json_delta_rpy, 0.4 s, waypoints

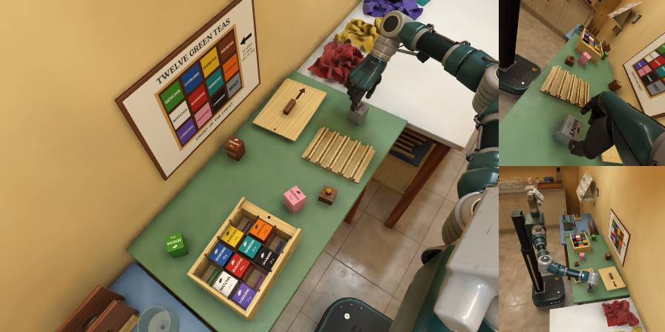R 402 -549 88, 2 2 -100, 23 97 3, 36, tips 15 12 124, 15 82 126, 6 44 74, -10 40 66, -21 39 59. Base. Camera 220 189 887, 36 -39 -85, -82 -57 -9

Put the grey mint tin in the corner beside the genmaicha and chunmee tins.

{"arm": {"position": {"x": -0.8, "y": 0.2, "z": -16.4}, "thumb": {"thumb_x": 0.0, "thumb_y": 1.6, "thumb_z": 0.0}, "index": {"index_x": 0.0, "index_y": -1.4, "index_z": 0.0}, "middle": {"middle_x": 0.0, "middle_y": 0.0, "middle_z": 0.1}, "ring": {"ring_x": 0.0, "ring_y": 0.1, "ring_z": -0.5}, "little": {"little_x": -0.5, "little_y": 0.0, "little_z": -0.4}}, "base": {"forward": -0.1, "left": -0.2, "turn_left": 0.0}}
